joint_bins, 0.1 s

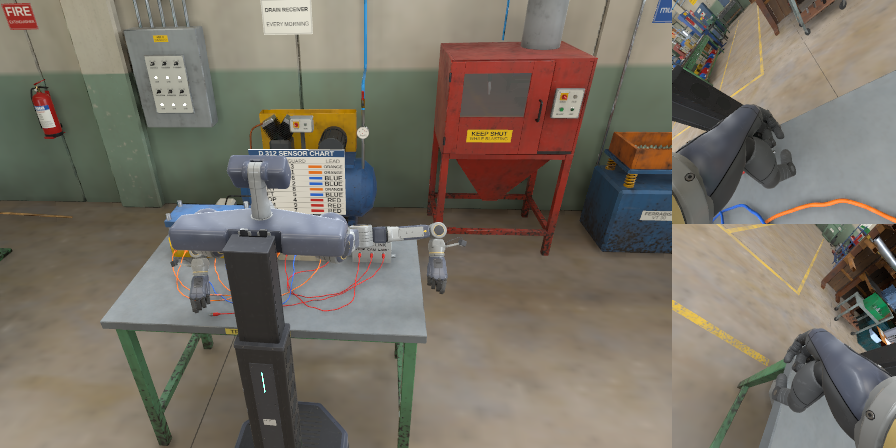R joints 21 67 76 58 -100 -95 101, 286 -612 77, 0 -2 -100, -100 -3 0, 9, tips 17 30 107, 18 64 108, 6 44 74, -10 40 66, -22 39 59. L joints -20 80 126 117 -103 -66 103, 147 347 31, -1 3 -100, 98 20 0, 9, tips 17 -30 106, 18 -64 108, 6 -44 74, -10 -40 66, -22 -39 60. Torso joints 641. Base. Camera -1166 -403 1232, 85 12 -51, 12 -99 -3

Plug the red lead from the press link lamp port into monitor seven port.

127 128 128 129 128 128 128 25 128 128 128 128 128 128 128 128 128 128 128 128 128 128 128 129 128 128 128 128 128 128 25 128 128 128 128 128 128 128 128 128 128 128 128 128 128 128 128 128 110 128
